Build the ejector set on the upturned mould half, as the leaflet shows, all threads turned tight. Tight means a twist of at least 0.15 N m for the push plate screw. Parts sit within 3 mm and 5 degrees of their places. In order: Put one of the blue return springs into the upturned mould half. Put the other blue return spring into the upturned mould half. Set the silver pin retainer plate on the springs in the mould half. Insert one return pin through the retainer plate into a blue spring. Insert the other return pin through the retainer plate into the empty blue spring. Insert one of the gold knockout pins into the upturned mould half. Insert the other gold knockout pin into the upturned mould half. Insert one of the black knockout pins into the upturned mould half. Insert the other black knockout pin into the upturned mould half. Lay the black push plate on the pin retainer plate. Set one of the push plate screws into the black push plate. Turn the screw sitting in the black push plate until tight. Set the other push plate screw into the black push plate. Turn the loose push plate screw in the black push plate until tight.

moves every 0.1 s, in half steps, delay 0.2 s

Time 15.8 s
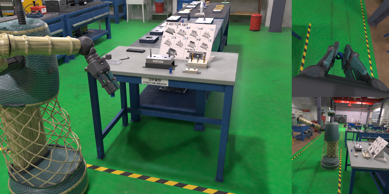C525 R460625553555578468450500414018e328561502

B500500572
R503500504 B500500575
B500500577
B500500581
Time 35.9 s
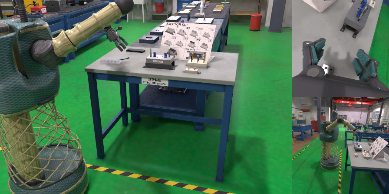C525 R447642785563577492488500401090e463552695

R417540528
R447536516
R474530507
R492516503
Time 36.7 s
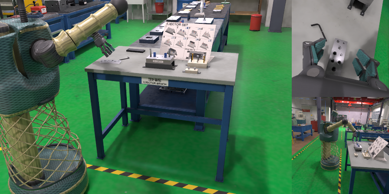C525 R425654793562578489483500401090e455556713

hold
R500500500500500500500
R500500500
hold
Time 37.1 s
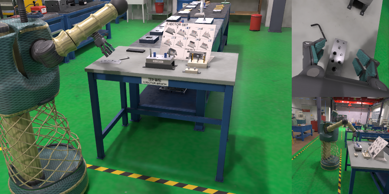C525 R425654793562578488482500402090e455556714

hold
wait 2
R501514498500500500482
R502530496
R501544498e511530510
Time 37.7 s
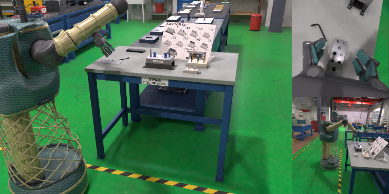C525 R425654793562578489482500402090e455556713

R501548498
R500540500
R498526499
R498514499
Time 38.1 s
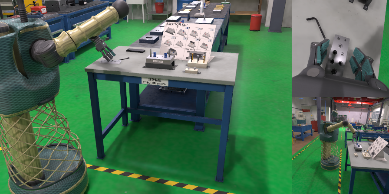C525 R425664792562578489482500402072e457563716

hold
hold
hold
R500498500500500500460
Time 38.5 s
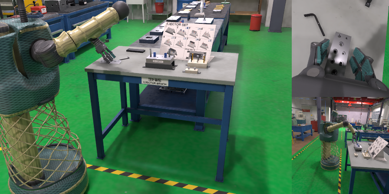C525 R425666792562578489482500402072e457564717

R500498500500500500460
R500500500500500500460
R498500499500500500460
R498500499500500500490
R498500499500500500490
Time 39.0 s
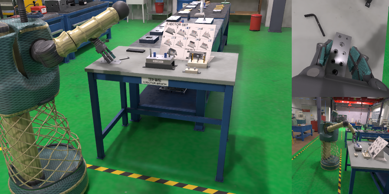C525 R425666792562578489482500402056e457564717

R498500499500500500490
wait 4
R500482500
R503462499
R516434490
R531414478500502500500
R556408463500504500500
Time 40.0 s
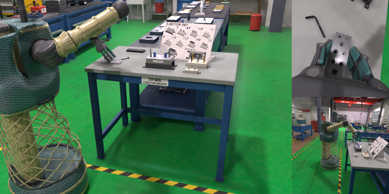C525 R426663792562578489482500402056e457562715

R573412451500506500500e530462403
R586422444500506500500
R592432441501506498500
R596440441501506498500
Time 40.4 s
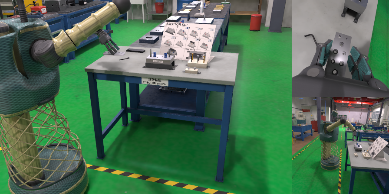C525 R437645785561578487480500402056e461552699

R597444439500506500500
R599452435498506499500e525500396
R600458434498506499500
R602466434501506498500
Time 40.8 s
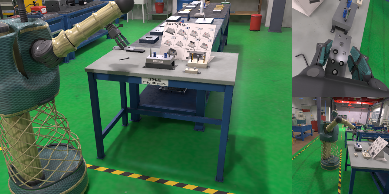C525 R458632772560578485476500403056e467548676

R604470435501506498500
R604476435500506500500
R602484434
R593492439501504498500e511530428
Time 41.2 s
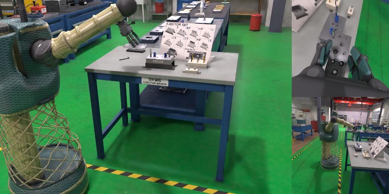C525 R483625755560578482471500404056e472551649

R579500448e511530443
R554508467
R531508482
R510504494
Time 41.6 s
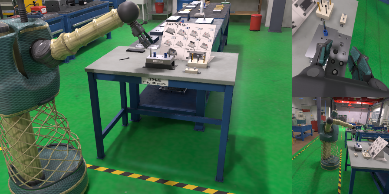C525 R501625744559578481469500405056e474556638

hold
hold
hold
R497494501
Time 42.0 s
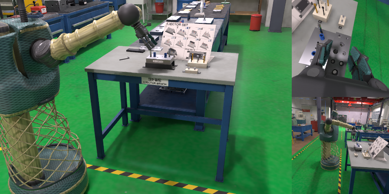C525 R506627741560578481469500405056e474558635

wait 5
R495492502
hold
hold
hold
R507494513
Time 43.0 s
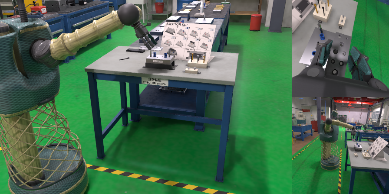C525 R506627742560578481469500405056e474557635

R521494526
R536496545
R546496556500500500500
R548498560
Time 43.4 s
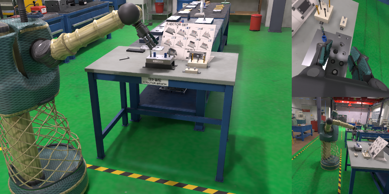C525 R511627747560578481469500405056e475557640

R546500556
R535502542
R522504527
R507502513
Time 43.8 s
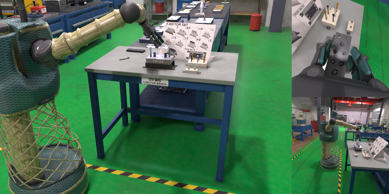C525 R521628758559578480469500405056e475558652

hold
hold
hold
R497494501
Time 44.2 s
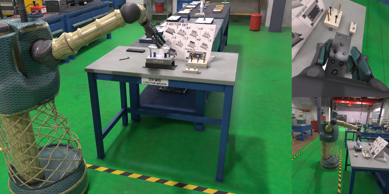C525 R522629760559578481469500405056e475559654

R497498501
R497502501502500501500
R497504501
R497504501
R496504500
